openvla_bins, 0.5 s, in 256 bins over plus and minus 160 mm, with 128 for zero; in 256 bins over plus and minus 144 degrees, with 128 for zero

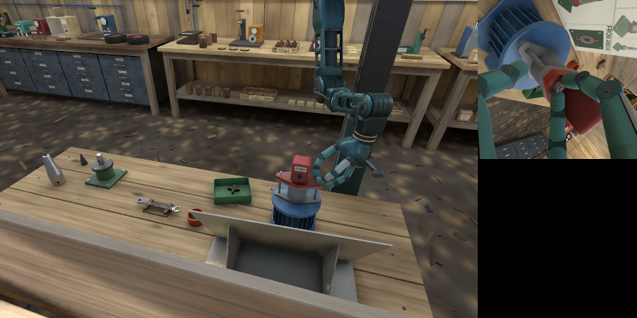R 244 56 783, -67 68 30, -71 -49 -50, 35, tips 0 -47 153, 14 8 153, -13 8 153. Base. Camera 692, -1 -83 -56

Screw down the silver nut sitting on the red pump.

128 131 124 128 158 148 33 128 128 128 125 126 126 133 124 126 128 128 128
